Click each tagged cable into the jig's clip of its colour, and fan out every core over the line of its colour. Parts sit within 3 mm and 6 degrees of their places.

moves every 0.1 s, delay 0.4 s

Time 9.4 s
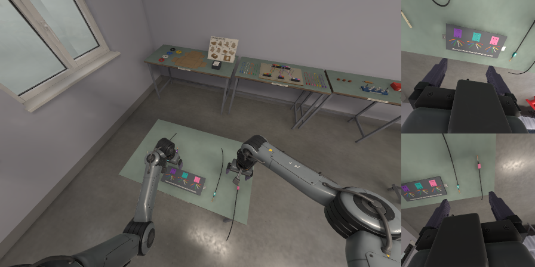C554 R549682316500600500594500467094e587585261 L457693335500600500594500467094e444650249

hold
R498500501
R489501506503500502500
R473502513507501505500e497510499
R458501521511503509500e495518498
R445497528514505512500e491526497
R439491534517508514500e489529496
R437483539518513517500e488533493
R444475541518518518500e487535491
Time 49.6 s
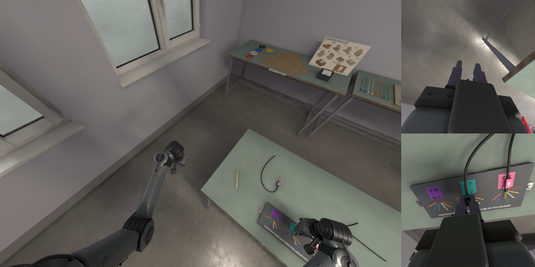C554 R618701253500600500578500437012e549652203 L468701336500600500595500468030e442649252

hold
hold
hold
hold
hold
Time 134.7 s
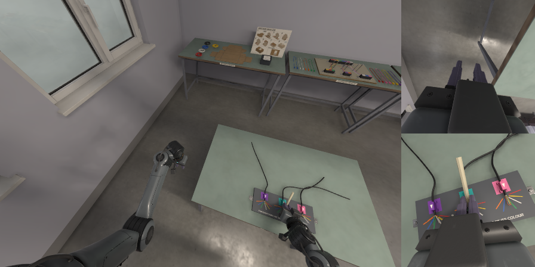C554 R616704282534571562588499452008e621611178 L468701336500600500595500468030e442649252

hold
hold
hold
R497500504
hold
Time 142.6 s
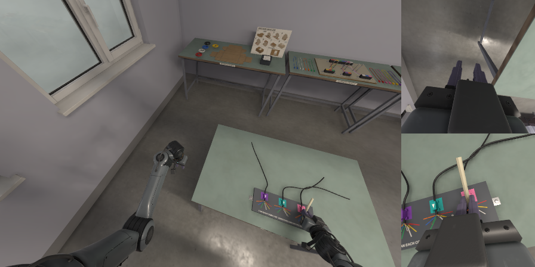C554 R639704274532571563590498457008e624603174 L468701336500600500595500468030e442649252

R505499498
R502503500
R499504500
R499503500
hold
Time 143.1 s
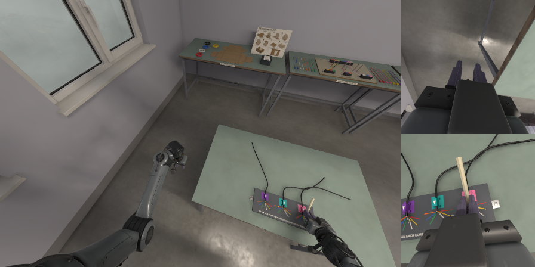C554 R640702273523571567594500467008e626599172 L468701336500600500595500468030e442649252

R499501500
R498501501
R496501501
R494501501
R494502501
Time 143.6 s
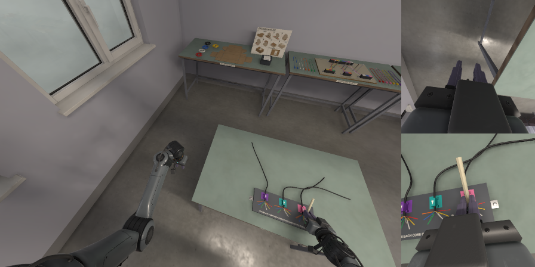C554 R640703273523571567594500467008e625600173 L468701336500600500595500468030e442649252

R493502501
hold
hold
hold
R496501501
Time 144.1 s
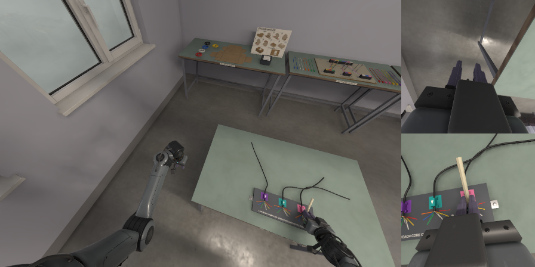C554 R640703273524571567594499467008e625601173 L468701336500600500595500468030e442649252

R498501500
R499501500
R500501500
R500501500
R500501500
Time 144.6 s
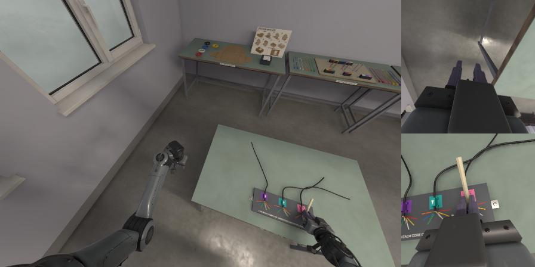C554 R640703273524571567594499467008e625601173 L468701336500600500595500468030e442649252

R501501500
R501501500500499500500
R502501499500495500500
R503501499500490499500
R504501500500485499500
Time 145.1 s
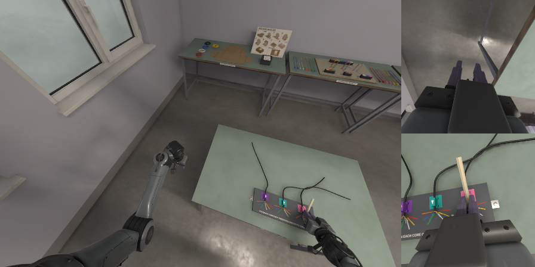C554 R640704273523571567594500467008e625601173 L468701336500600500595500468030e442649252

R504500500500482499500
R504499500500481499500
R504499500500480498500
R503499501500480498500
R503499501500480499500
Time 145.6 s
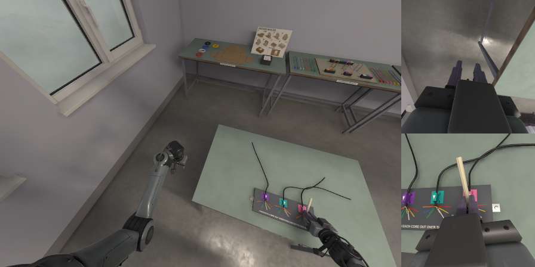C554 R640704274510571570599501484008e626600173 L468701336500600500595500468030e443649252

R503499501500480499500
R503499502500481499500
R503500502500481499500
R502500502501480498500
R501500502501480498500
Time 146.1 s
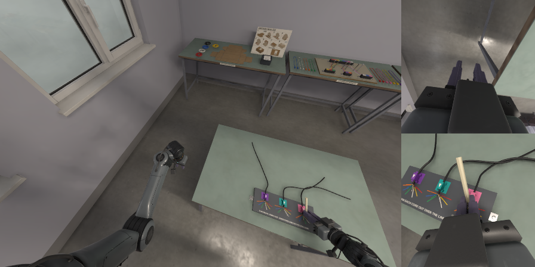C554 R639704274484571569598501522008e626600176 L468701336500600500595500468030e443649252

R502500502500481499500
R503500504500485499500
R503499507501490499500
hold
R502499504
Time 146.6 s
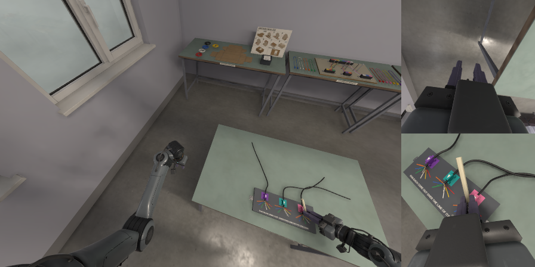C554 R639704274462571560585501553008e626602188 L468701336500600500595500468030e442649252

hold
hold
hold
R502499504
hold
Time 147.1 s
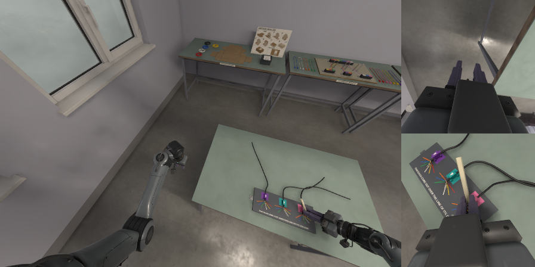C554 R639704275454571553576501565008e625603198 L468701336500600500595500468030e443649252

hold
R500497501501501499500
R499495498501504499500
R499497497500515500500e505493467
R499499499500526500500
R499499501501531500500
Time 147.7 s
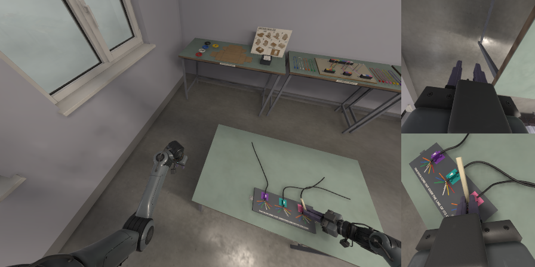C554 R639704275454571553576501565008e625603198 L468701336500600500595500468030e443649252

R500498502501532500500
R501498501501532500500
R501498499501531500500
R501499497500530500500e500497491
R501500497500528500500
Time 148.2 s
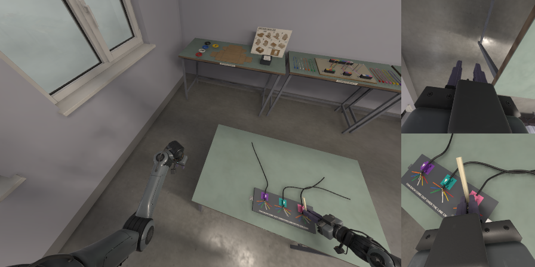C554 R639703275474571565593500536008e627600181 L468701336500600500595500468030e443649252

R501499498500521500500
R500500497500513500500
R501502499500506499500
R500504500
R499504500500500500500
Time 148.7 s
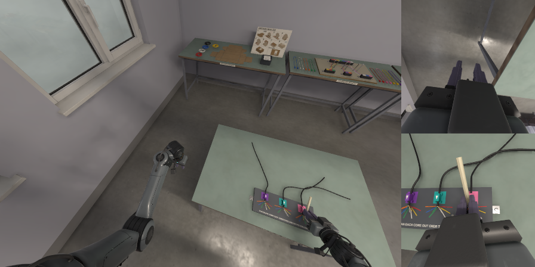C554 R639702274515571569598500479008e626598173 L468701336500600500595500468030e443649252

R500503500
R501502500
hold
R503500499500497500500
R505500498500494500500
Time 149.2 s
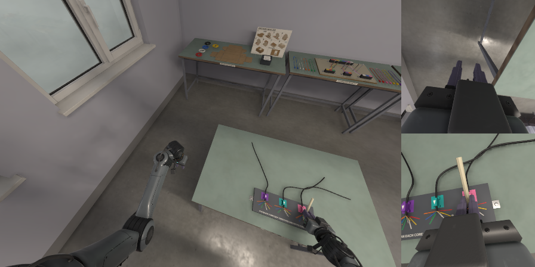C554 R639703274523571567594500467008e625600173 L468701336500600500595500468030e443649252

R505499498500489500500
R505499499499485498500
R506499499499483498500
R505499500500482498500
R505500500500482498500
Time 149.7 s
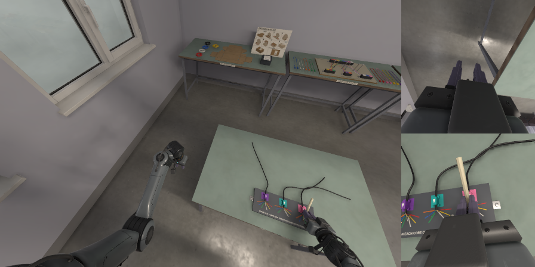C554 R639703274519570568596501472008e626600173 L468701336500600500595500468030e443649252

R505500500500482498500
R504501501500482498500
R503501501500481498500
R504501502500481499500
R505500503501483499500
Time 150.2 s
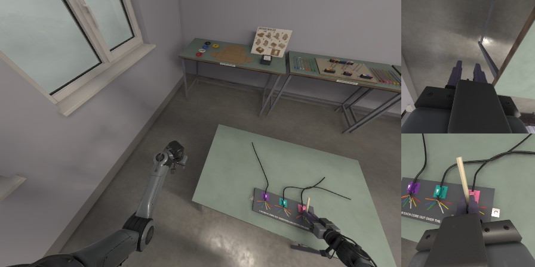C554 R639703274497571571600501503008e626599174 L468701336500600500595500468030e443649252

R505499503501486498500
R505499503501489498500
R505499503
hold
hold
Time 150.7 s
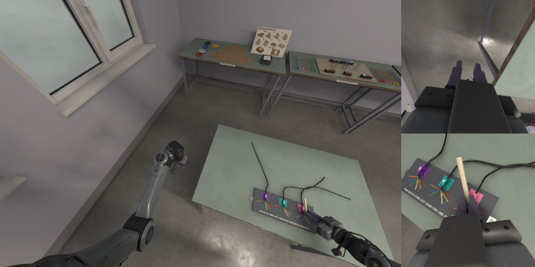C554 R639704274473571566593502536008e626601181 L468701336500600500595500468030e443649252

hold
R504500503
hold
R504500503
hold
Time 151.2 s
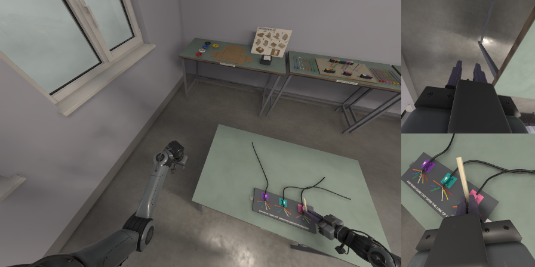C554 R639704274468571563589501545008e626601184 L468701336500600500595500468030e443649252

R503498501501504499500
R501497500501509499500
R499497499500517499500
R498498499500525500500
R499498500501529500500e500492482
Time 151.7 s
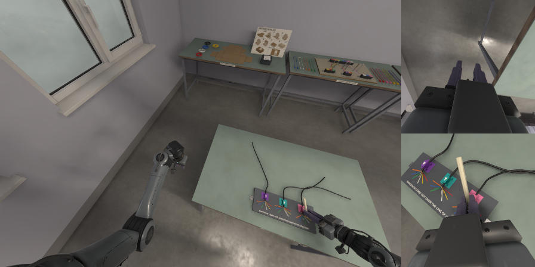C554 R640704274468571563590501544008e626601185 L468701336500600500595500468030e443649252

R500498500501529500500
R500498499500528500500
R500499498500526500500
R500500498500520500500
R500500499500512500500
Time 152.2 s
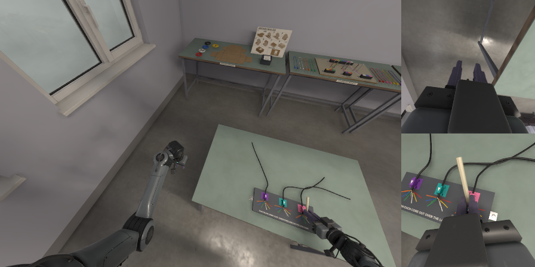C554 R639702274497571571600500504008e627598175 L468701336500600500595500468030e443649252

R500502500500505500500
R500504500
R500506500
R500506500
hold
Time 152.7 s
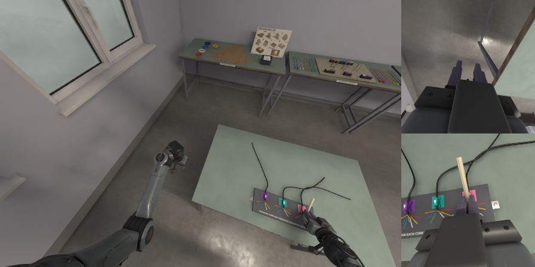C554 R639702274523571567595500468008e626599172 L468701336500600500595500468030e442649252

R501501499
R503500499500496500500
R504500499500492499500
R505500499499487499500
R505500499499483498500
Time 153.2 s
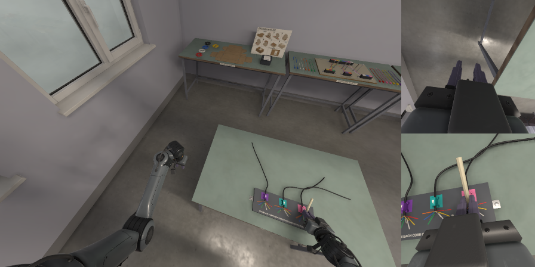C554 R639704274523571567595500468008e625601173 L468701336500600500595500468030e442649252

R505499499500481498500
R505499500500481499500
R505499500500484499500
R506499501500488498500
R506499501500493498500
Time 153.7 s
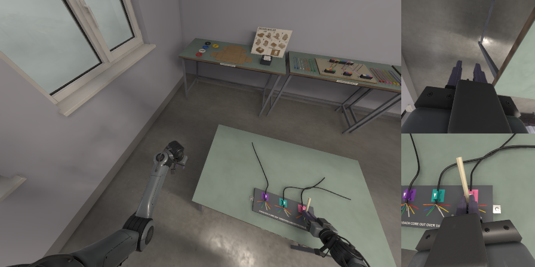C554 R639705274507571570599501490008e626600173 L468701336500600500595500468030e442649252

R505499500
hold
hold
R506499501
R507499501
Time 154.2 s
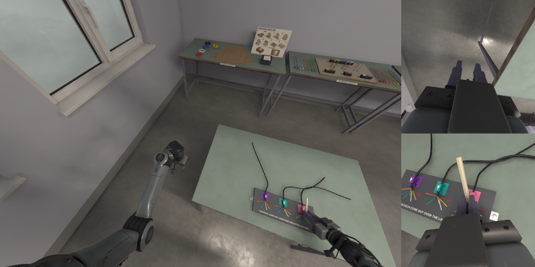C554 R639704274491571570599501512008e626600176 L468701336500600500595500468030e443649252

hold
hold
R504498500500503498500
R502496500500508498500
R498495501500515499500
R494496501500520500500
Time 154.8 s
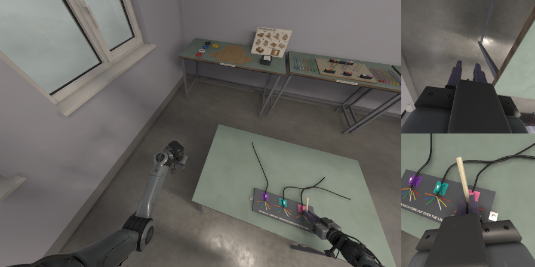C554 R640704274490571570599501512008e626600176 L468701336500600500595500468030e443649252

R493497502501522500500
R494498502501520500500
R496499501500515500500
R498499500500509500500
R499501500500504500500
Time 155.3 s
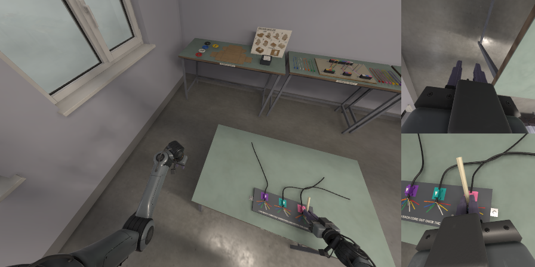C554 R639703274506571570600500491008e626599173 L468701336500600500595500468030e442649252

R500504500
R500504500
R500503500
hold
R501501500
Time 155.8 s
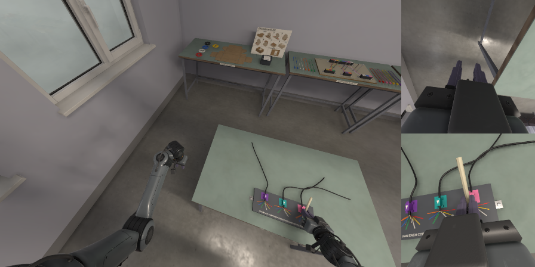C554 R637702275523571567594500467008e625601172 L468701336500600500595500468030e442649252

R503500498
R506500496
R509500496500497500500e503494501
R512500495499494499500
R513499496499493498500
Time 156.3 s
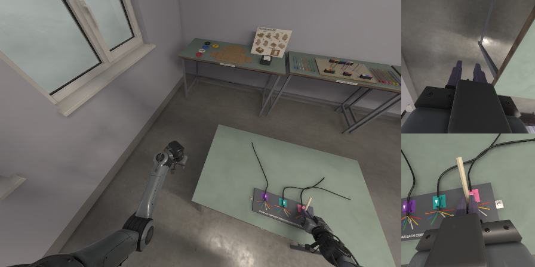C554 R637704275523571567594500467008e625602173 L468701336500600500595500468030e442649252

R511499497499494498500
R511499497499496497500
hold
hold
hold
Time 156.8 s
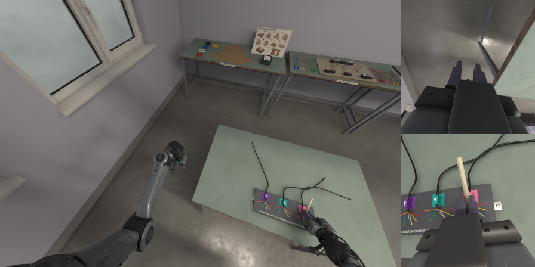C554 R639704274517570569596502473008e626600173 L468701336500600500595500468030e443649252

R510499497
R511499497
R511499497
hold
hold
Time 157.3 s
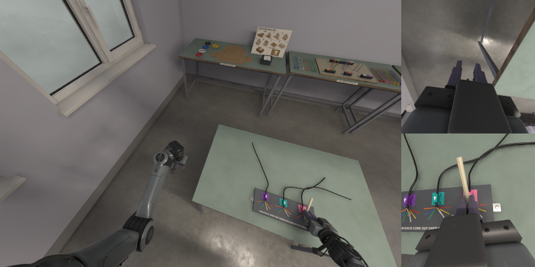C554 R639704274514571569598503478008e626599173 L467701336500600500595500468030e443649252

hold
hold
hold
hold
R503499499500504498500
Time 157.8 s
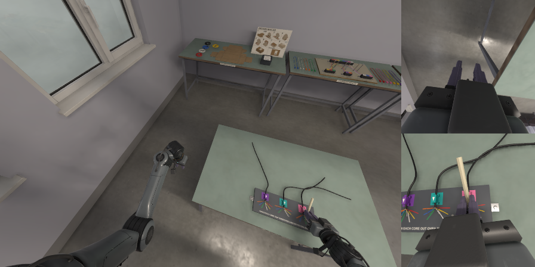C554 R640704274514571569598502478008e626599173 L467701336500600500595500468030e443649252

R499497500500507498500
R496496500500507499500
R495496500500506500500
R497499500500504500500
R499503501
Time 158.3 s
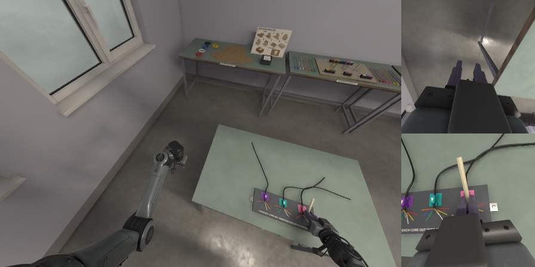C554 R641703273518571568597500474008e626599173 L468701336500600500595500468030e443649252

R500506501
R500506500
R500504500
R499501500
R498500501500502500500
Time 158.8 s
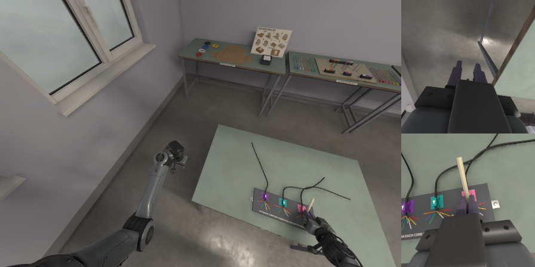C554 R639703274523570567594500467008e625600172 L468701336500600500595500468030e443649252

R497500501500504500500
R497500501500508500500
R499500501500512500500
R500500501500510500500
R500500501500507500500
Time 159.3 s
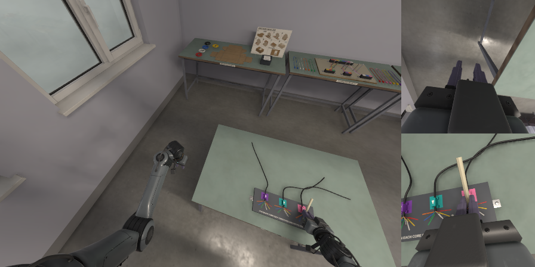C554 R639704274524571567594500466008e625602173 L468701336500600500595500468030e442649252

R501500500500504500500
hold
hold
R500497500
R501494500500498500500
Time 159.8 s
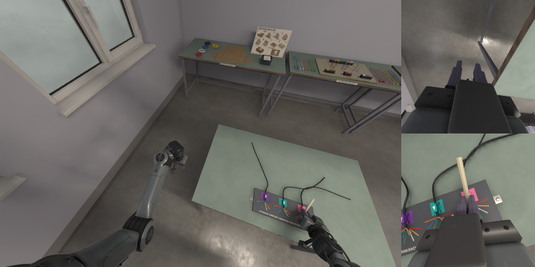C554 R638704274535571562587500450008e624604174 L468701336500600500595500468030e443649252

R504494498500492500500
R506496497500486500500
R506498497500488500500
R504499498500492500500
R501501499
R500503500500499500500
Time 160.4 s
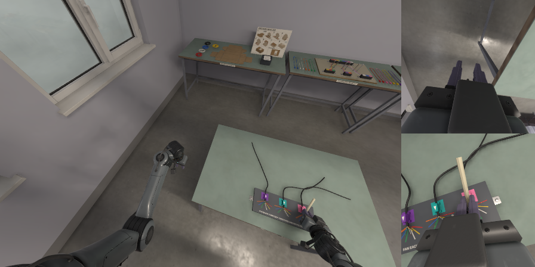C554 R639702274532571563589500455008e625602173 L468701336500600500595500468030e443649252

hold
R500501500
hold
hold
hold
